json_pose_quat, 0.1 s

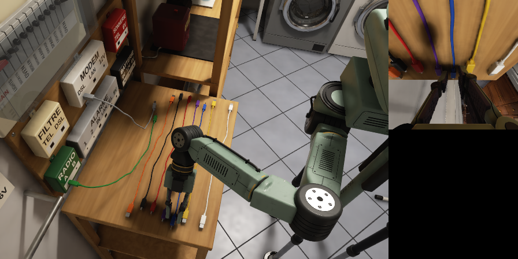R 624 323 28, -1 57 -82, -100 -1 0, 23. Base. Camera 540 638 873, 9 -60 -79, -97 -22 6
{"arm": {"position": [0.624, 0.323, 0.028], "rotation": [0.210, -0.677, 0.673, 0.213], "gripper": 0.023}, "base": [0.000, 0.000, 0.000]}

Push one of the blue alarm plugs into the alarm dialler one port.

{"arm": {"position": [0.623, 0.322, 0.027], "gripper": 0.000}}
